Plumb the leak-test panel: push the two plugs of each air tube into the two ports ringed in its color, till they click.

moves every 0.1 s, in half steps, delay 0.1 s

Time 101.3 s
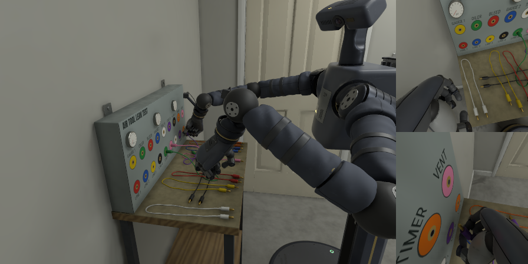C521 R479610532438574474524549584000t517542606i519551608m506546562r490543555l478542550e570562567 L510582395530589533595469497011t517472606i518435608m507457575r490460566l478461560e576570337

R531502494499490496500t504521485i505480483
R520502497499494496500t504519486i505481484
hold
R503500500
hold
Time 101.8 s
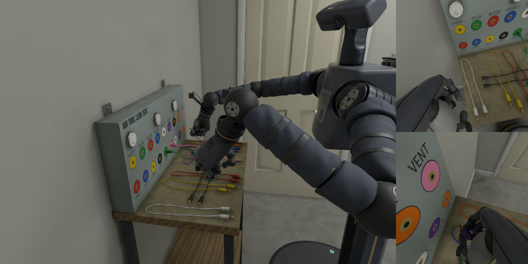C521 R485610531443576469520550584000t517542606i519551608m506546562r490543555l478542550e573562570 L510582395530589533595469497011t517472606i518435608m507457575r490460566l478461560e576571337

hold
R514500497501494499500
R530500493504488496500
R548498485510474490500
R558498481515458481500
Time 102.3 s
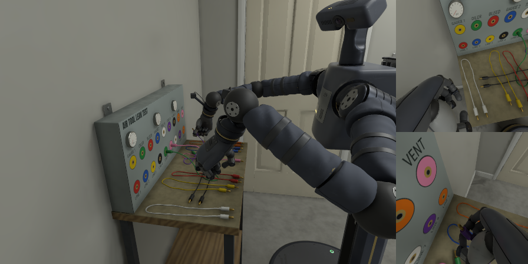C521 R492610529449579466513546588000t517542606i519551608m506546562r490543555l478542550e575562573 L510582395530589533595469497011t517472606i518435608m507457575r490460566l478461560e576571337

R551498480521448479500
R535496481524444478500t504522484i505479482e499476504
R528498480527442481500t504519486i505481484e491472497
R525496480528442483500e491470497
R527496481531444485500
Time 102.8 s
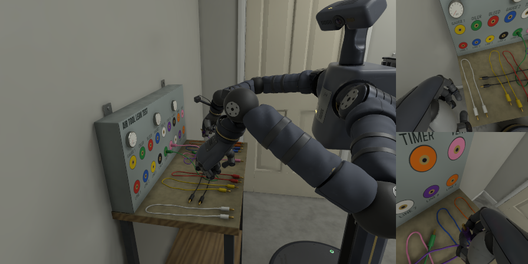C521 R504610524483593469471526592000t517542606i519551608m506546562r490543555l478542550e575556574 L510582395530589533595469497011t517472606i518435608m507457575r490460566l478461560e576571337

R527500481534444488500
R527516481535444490500
R522536483534448494500
R515554487525460497500
R510564493516474498500e493520487
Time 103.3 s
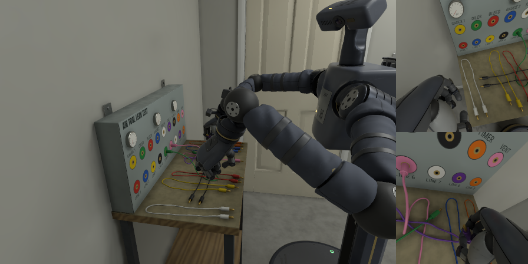C521 R510617521500600495431504573000t517542606i519551608m506546562r490543555l478542550e572555571 L510582395530589533595469497011t517472606i518435608m507457575r490460566l478461560e576571337

R504554499508486500500e497514494
R503536500506494500500
R501522499503498500500
R500514500t503516490i504484488
hold
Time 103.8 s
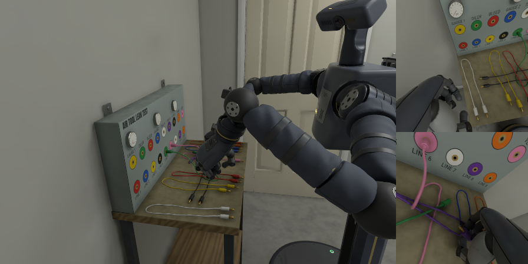C521 R511627520500600500426500568000t517542606i519551608m506546562r490543555l478542550e571558570 L510582395530589533595469497011t517472606i518435608m507457575r490460566l478461560e576571337

R500504500500500500500t504518488i505482486
Rt504521485i505480483
Rt505523482i506478480
R500500500t505525480i506476478
hold
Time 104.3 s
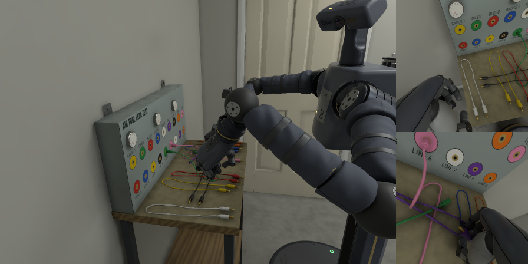C521 R511626520500600500426500567000t517542606i519551608m506546562r490543555l478542550e571558570 L510582395530589533595469497011t517472606i518435608m507457575r490460566l478461560e576571337

hold
hold
R500500500
hold
hold
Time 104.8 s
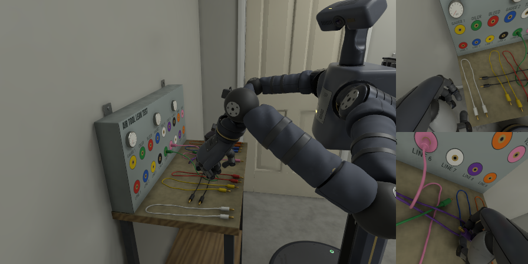C521 R511626520500600500426500568000t517542606i519551608m506546562r490543555l478542550e571558570 L510582395530589533595469497011t517472606i518435608m507457575r490460566l478461560e576571337

hold
R500500500
hold
hold
hold
hold
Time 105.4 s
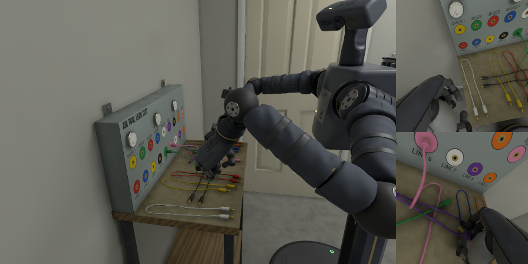C521 R511626520500600500426500568000t517542606i519551608m506546562r490543555l478542550e571558570 L510582395530589533595469497011t517472606i518435608m507457575r490460566l478461560e576571337

Rt505522482i506478480m500499501r500500501l500500501
Rt502510492i502492491m500499504r500498503l501499503
Rt501491500i499511498m500498508r500499505l501498507
Rt500483500i498520500m500499507r500498505l501498505
Rt500481501i497521500m500499506r500499504l500499503
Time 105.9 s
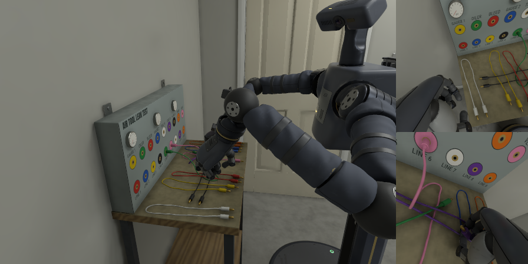C521 R511626520500600500426500568001t518536605i519560608m507544567r490542560l478540556e571558570 L510582395530589533595469497011t517472606i518435608m507457575r490460566l478461560e576571337

Rt499486502i497517499m500500505r500500502l500500502
Rt500494501i498511499m500500506r500500502
Rm500500504r500500502
Ri499502500r500500502l501500502
Rr500500502
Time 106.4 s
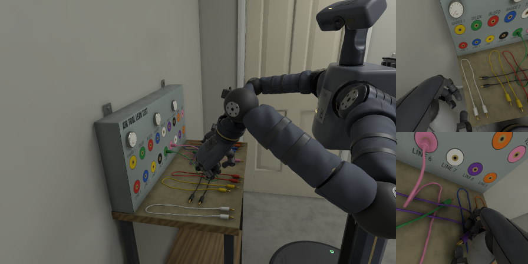C521 R511626520500600500426500568023t517523607i516578606m507543575r490541564l478540558e571558570 L510582395530589533595469497011t517472606i518435608m507457575r490460566l478461560e576571337

Ri500498501
Ri500497501
Ri500496501r500499501
Ri500495501
hold
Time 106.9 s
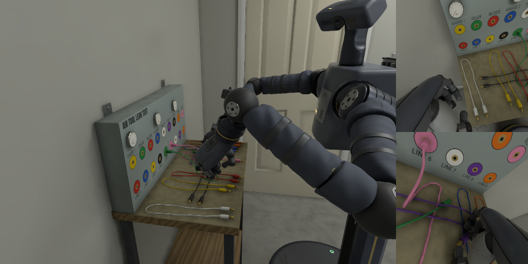C521 R511626520500600500426500568021t517522607i516574608m507543575r490540566l479539559e571558570 L510582395530589533595469497011t517472606i518435608m507457575r490460566l478461560e576571337

Ri500496500
hold
R503496503i500497500
R507486507i500497500
R510472513i500499500
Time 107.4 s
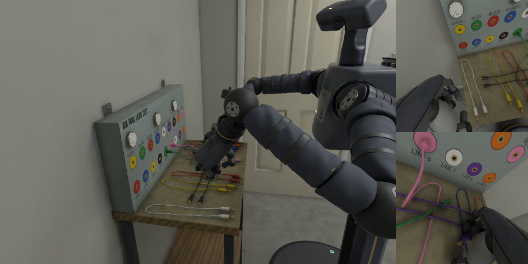C521 R512625521501600500426500568019t517523607i517570608m507543575r490540566l479539559e572557571 L510582395530589533595469497011t517472606i518435608m507457575r490460566l478461560e576571337

R511460514i500501500
R510460513
R509468508
R506480506501500501500
hold
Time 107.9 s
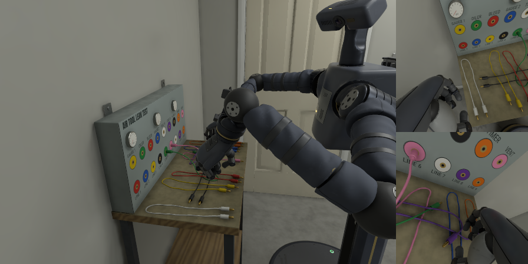C521 R514616524500600500426500568019t517523607i517571608m507543575r490540566l479539559e575553575 L510582395530589533595469497011t517472606i518435608m507457575r490460566l478461560e576571337

R500500500500500500500
hold
Rt500504500i500496500
R497494492499500501500t500505500i500495500
R496484482497500503500
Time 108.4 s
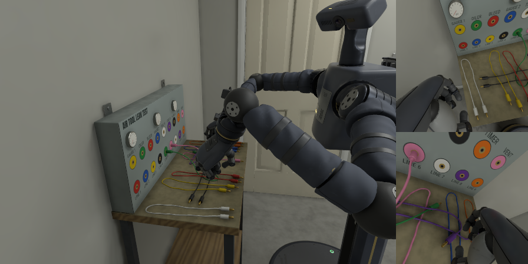C521 R514616523499600500426500568015t517525607i517568608m507543575r490540566l479539559e575553574 L510582395530589533595469497011t517472606i518435608m507457575r490460566l478461560e576571337

R491472466494498506500t500503500e487488487
R487460453490498507500t500503498i501495497m500500499r500500499l500500499e483482483
R481446437487498510500t500499500i500499500r500501500l500499500e476478473
R479436424486498511500t500501499i501496499r500500499
R476430418486498511500t500500501i499502501r500500501l500500501
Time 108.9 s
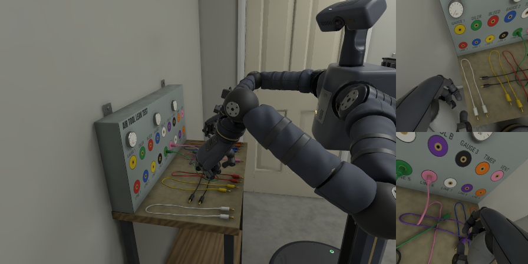C521 R510603508492599491425500566011t517528606i518564607m507543574r490540566l479539559e569549568 L510582395530589533595469497011t517472606i518435608m507457575r490460566l478461560e576571337

R476432418485498513500i500502500m500500501
R476432418485498513500
R478434420486498511500e471478452
R482444432487498510500e477478458
R485456449490500510500e484480468
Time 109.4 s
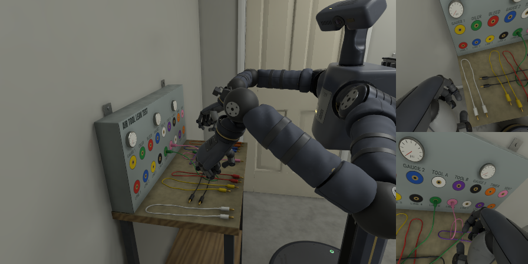C521 R503585486481596478424500565011t517529607i518566608m507543575r490540566l478539560e561543556 L510582395530589533595469497011t517472606i518435608m507457575r490460566l478461560e576571337

R491476472494500506500e493490485
Re497500494
hold
hold
hold
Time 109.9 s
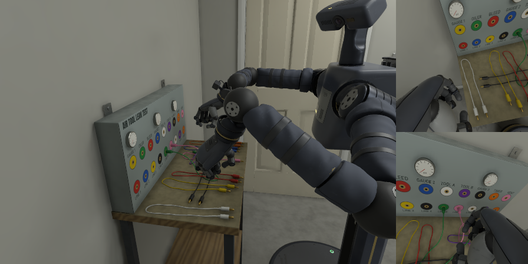C521 R502582483479595475424500565011t517529607i518566608m507543575r490540566l478539560e560542553 L510582395530589533595469497011t517472606i518435608m507457575r490460566l478461560e576571337

R501500499
hold
R501500499
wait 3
B500500508
B500500523
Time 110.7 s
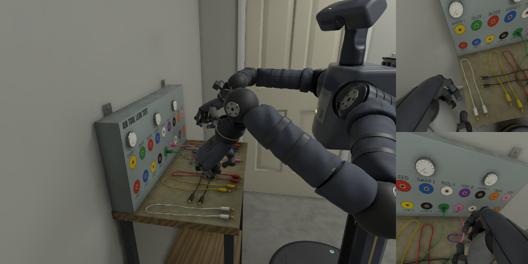C521 R502582482479595475424500565011t517529607i518566608m507543575r490540566l478539560e559542553 L510582395530589533595469497011t517472606i518435608m507457575r490460566l478461560e577571337

L501500499 B500500540
R500498494 L503500494 B500500554
B500500563
R501500496 B500500567
L501500499 B500500566
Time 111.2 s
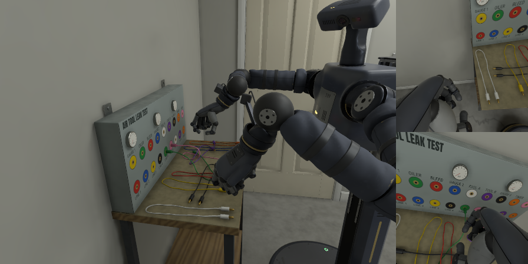C521 R500582456484595472413500550011t517529607i518566608m507543575r490540566l478539560e542542534 L524582372524589538594469514011t517472606i518435608m507457575r490460566l478461560e603570326

B500500560
B500500549
R500498503 L500498503 B500500534
L499498504 B500500518
R497500506 L497500506
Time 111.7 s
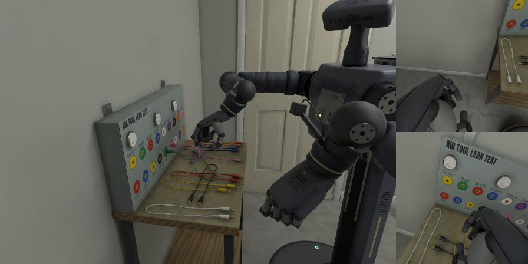C521 R503582430489595470406500533011t517529607i518566608m507543575r490540566l478539560e531542517 L542582352516589542590469531011t517472606i518435608m507457575r490460566l478461560e625570322

L496500504
R500500503
L500500500
hold
hold
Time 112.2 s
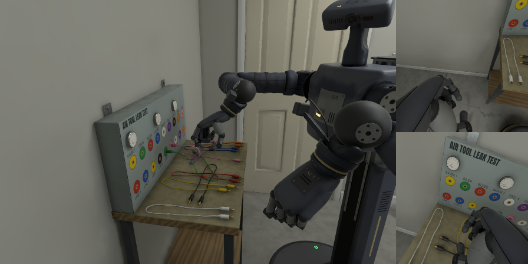C521 R503582431489595469406500533011t517529607i518566608m507543575r490540566l478539560e531542518 L542582353516589542590469532011t517472606i518435608m507457575r490460566l478461560e625571322

hold
R493510502
R487524502
R477540503
R469552503
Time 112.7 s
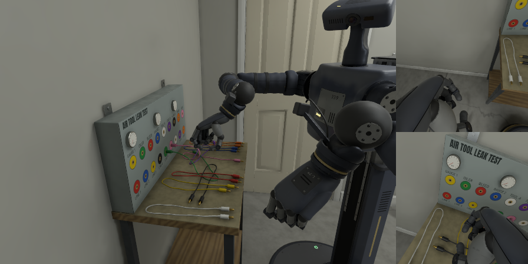C521 R501586431490595470406500533011t517529607i518566608m507543575r490540566l478539560e531545518 L542582353516589542590469531011t517472606i518435608m507457575r490460566l478461560e625571322

R458572506
R452590506e501542499
R462594505e503542497
R476586502e504542499
R490568502e504534499
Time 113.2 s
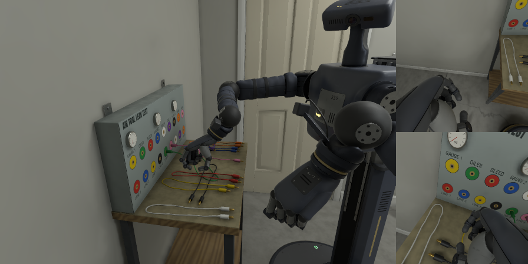C521 R491608432490595470406500533011t517529607i518566608m507543575r490540566l478539560e532556518 L542582353516589542590469532011t517472606i518435608m507457575r490460566l478461560e625571322

R499548501
R500522500
R500508500
R500500500
hold
